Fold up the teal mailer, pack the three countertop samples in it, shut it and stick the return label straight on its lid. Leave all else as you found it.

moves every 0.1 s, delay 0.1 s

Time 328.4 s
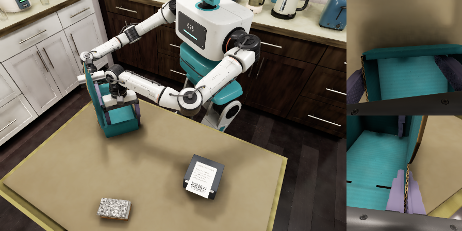C548 R410690431534545418407501462003e441653540 L445694401502599484410495457114e514636385

R498500504 L502500504
R500500501 L501498508
R501500499 L499498507
hold
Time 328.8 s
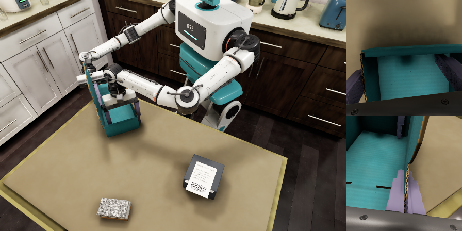C548 R410690432535546418408501461002e440653539 L446693404505598483412496453114e512636387

hold
hold
L512493511514506504500e519505479
L522484519524511507500e536510465
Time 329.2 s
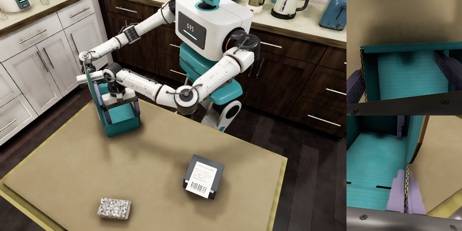C548 R410690431535546418408501461002e440652538 L446693405504599486412497453114e512636388

L518472511518507506500e525503475
L506464504507503502500e505484488
L501464501e497470491
L502470496500500499500e499468491
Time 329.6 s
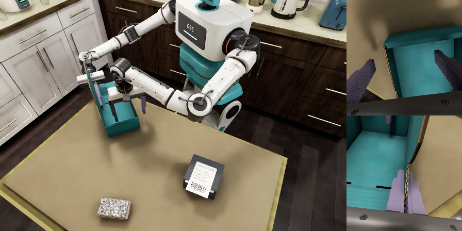C548 R410690431536546419408501460002e440653538 L452678409497600506408499462114e520632376

L506483488499499499500e504479491
L508495483497500498500e506487492
L505504487e505492494
L501508495e503497497
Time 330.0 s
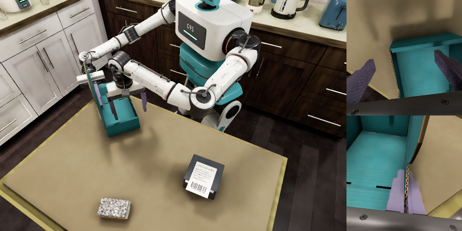C548 R410690431536546419408501461002e440653538 L454674404498600504408500461114e522625373

L500512499e502503499
L500514500e501505500
L500515500
L501515499
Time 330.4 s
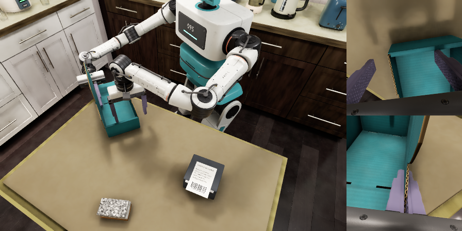C548 R410690431535546419408501461002e440653538 L454677404497600503408499462114e523625372

L501507500
L501499501
L500491501
L500486503502500498460
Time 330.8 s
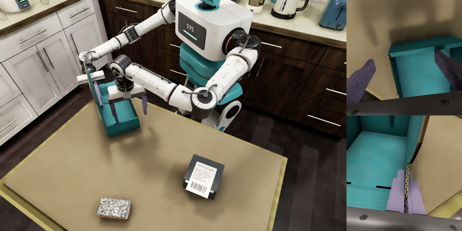C548 R410690431536546418408501461002e440653538 L454677404498600503408499461114e523625372

L499490510505500501460
L498498516509500503460
L499503519513500505500
L501506519516500507460
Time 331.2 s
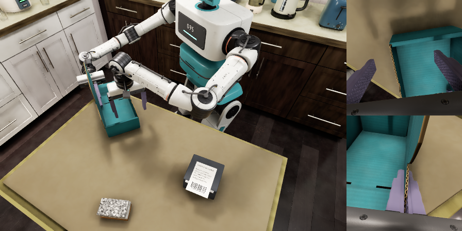C548 R410690431536546419408501460002e440653538 L453674410494599516408500462091e525627371

L503516513517500508460
L505526507517500507466
L506530504515500506500
L505527503511500505460e524520495
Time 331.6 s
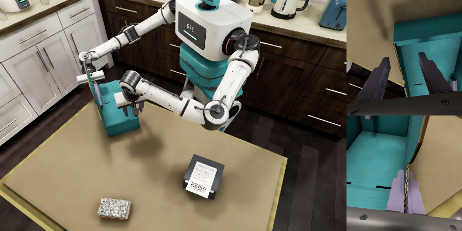C548 R410690431536546419408501461002e440653538 L455684414484591539408500461040e537639367

L503517502506500503460e513509497
hold
hold
hold
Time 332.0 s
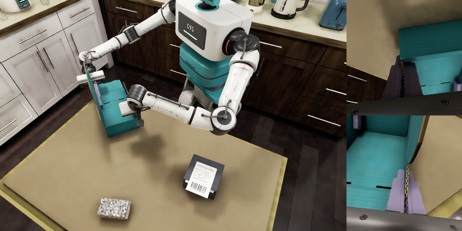C548 R410690431535546418408501461002e440653539 L456688415481588544408500461002e540641367

hold
R500501500501500500512
hold
hold
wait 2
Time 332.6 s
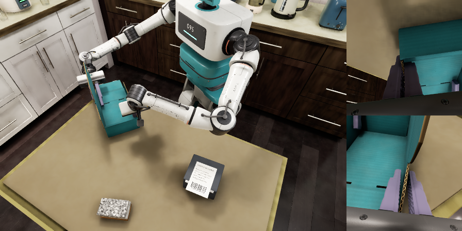C548 R410690431535546419408501461014e440653539 L456688415482588543408500461002e540641367

hold
R499499504500498501540
R497498513500496501540
R494497524500494500540
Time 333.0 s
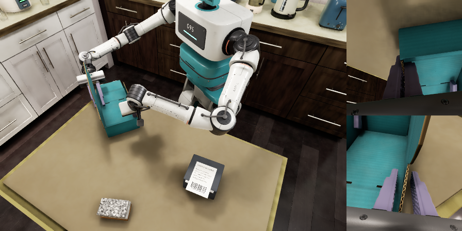C548 R410690432536547419408501460036e440652538 L456688415482588543408500461002e540641367

R493496534501491500540
R494495537501489501540
R497496533501489501540
R505498527501490500540
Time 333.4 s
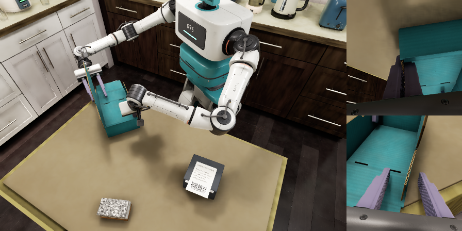C548 R408688445545548425414500449054e438648540 L456688415482588543408500461002e540641367

R515499521501491500540
R523500518501492500535
R529500519500492500500
R529500517500493499500
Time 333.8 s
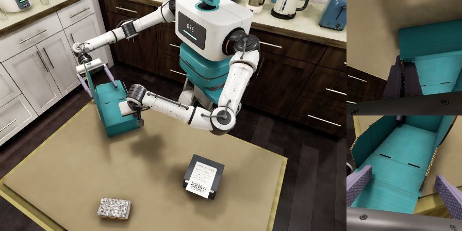C548 R413688455555549432422501438128e438647544 L456688415482588543408500461002e540641367

R523500513500495499500
R516500504500499500471
R510500491500505500500
R502500485500509499500
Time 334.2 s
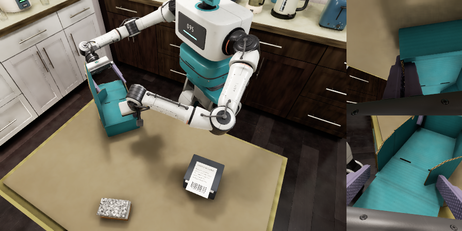C548 R424688460558549435425500434126e441650554 L456688415482588543407500462002e540641367

R493500486500509499500
R488500488500508500500
R488500488500508500500
R494501485500511500500
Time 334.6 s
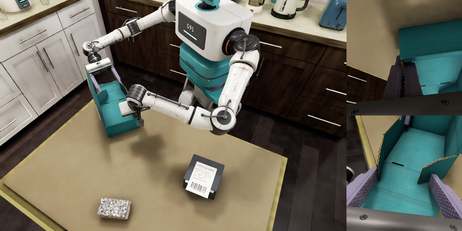C548 R421688455550549428418501443099e442651555 L456688414481588543408500461002e540641367

R505501480500515500500
R513500478500513500500
R515499477499506500500
R513500476 L499501501
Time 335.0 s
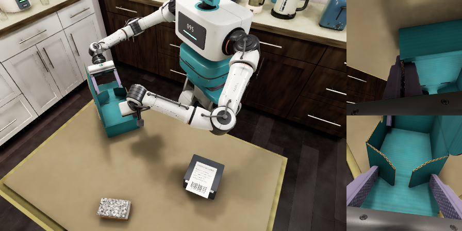C548 R423688447535549420408501460099e445652560 L456688414481588543408500461002e541641366

R512500474500500500500 L499501502501501500500
R513499473
R513499476
R507500485
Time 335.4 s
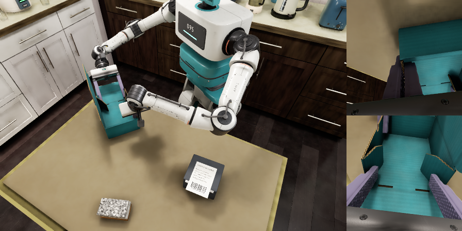C548 R428688437535549420408501461099e444654554 L456688413481589542408500460002e540641366

hold
hold
R500501500
hold
hold
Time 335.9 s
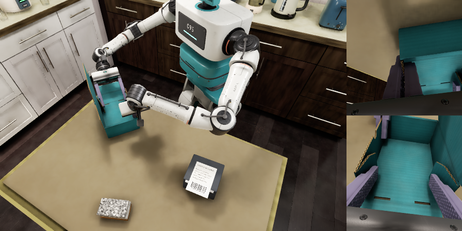C548 R429688434535549420408501461099e444654553 L456688414482589542408500461002e540641367

R493499515
R486497531502500501500
R481495541503500502500
R480495545504500502460
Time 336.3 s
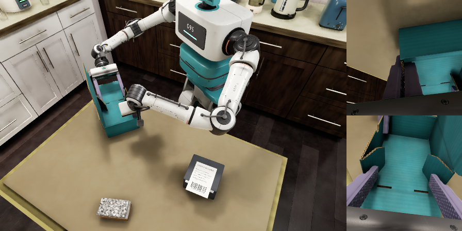C548 R424686445534551421408500461099e444651560 L456688414482588543408500461002e540641367

R480496550506500502460
R481498553507500502460
R483498555508500503500
R484499555510499504500
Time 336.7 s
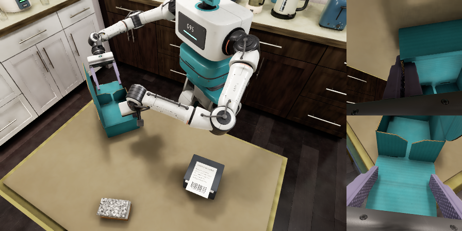C548 R416685465532558425408501461088e445646569 L456688414482588543408500461002e540641367

R487499547510499504460 L500500500502500501500
R489500535508500503460 L500499500504500501500
R493507522507500503460 L501498499506500502500
R495514513506500503460 L501497499508500503500
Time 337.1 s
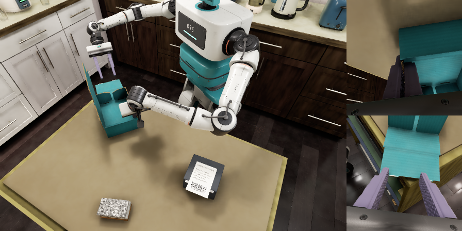C548 R411686484528570435408501461049e448637579 L456687414480586547408500461002e542642366

R498517507505500502460 L501497499507500503500
R499516503504500501473 L500498499505500502500
R501510496
R504503489
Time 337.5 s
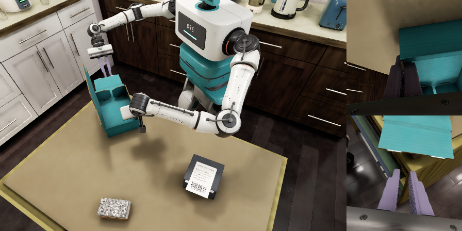C548 R410692486527574439408501461006e448638578 L456686414477582553408500461002e545643366

R508499482
R510496477
R510487475504500502500 L500501500499500499500
R509478477507500503500 L500502501497500498500
